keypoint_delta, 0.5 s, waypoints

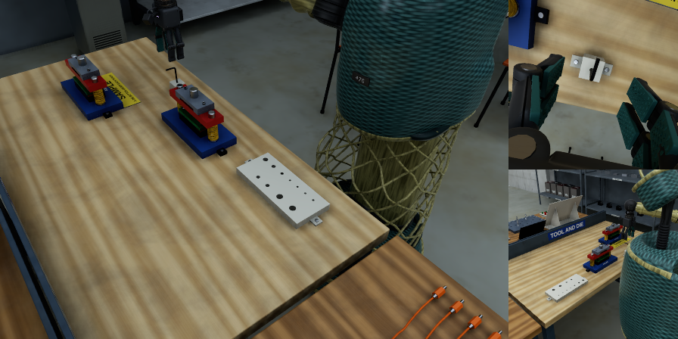R -264 657 1301, -2 100 -2, -57 0 82, 70. Base. Camera 1632, 1 67 74, 100 -1 0

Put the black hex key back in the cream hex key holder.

R500462500500500500500500500 B500500500
